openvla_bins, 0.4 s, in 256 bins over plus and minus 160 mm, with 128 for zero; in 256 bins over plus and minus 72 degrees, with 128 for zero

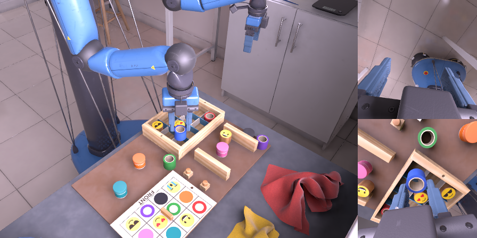R 3 18 903, 0 73 69, -100 3 -4, 35. L 286 -302 1239, 0 72 69, -43 62 -65, 94. Base. Camera 1490, 0 -72 -69

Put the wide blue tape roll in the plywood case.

129 138 138 128 128 128 89 128 128 128 128 128 128 255 128 128 128
